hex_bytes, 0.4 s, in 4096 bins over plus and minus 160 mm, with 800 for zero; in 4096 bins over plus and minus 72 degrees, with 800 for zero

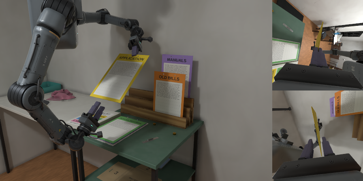R -189 368 1050, 45 -63 64, 37 78 50, 32. L -10 138 1281, -8 56 -83, -36 -79 -50, 2. Base. Camera 595, 0 26 96, 100 1 0

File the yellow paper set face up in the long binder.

7FD7FF9FB7FF809808A9A800800800800800800FFF800800800
